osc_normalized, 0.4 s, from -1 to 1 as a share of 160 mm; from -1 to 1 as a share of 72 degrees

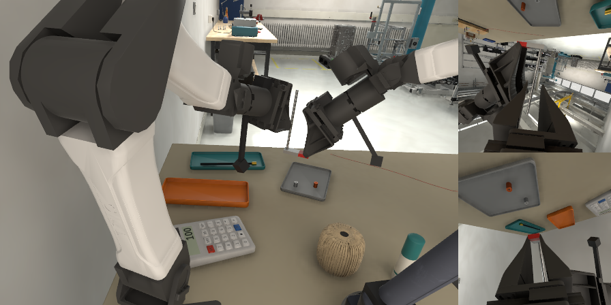R 366 -43 111, 37 60 -71, -84 54 2, 19. L 377 26 176, 47 -84 -27, 87 49 0, 26. Camera -204 250 425, 87 -16 -47, -16 -99 3

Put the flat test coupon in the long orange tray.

[0.000, 0.000, 0.000, 0.000, 0.000, 0.000, 0.77, 0.065, -0.106, -0.003, -0.008, 0.002, -0.002, 0.31]
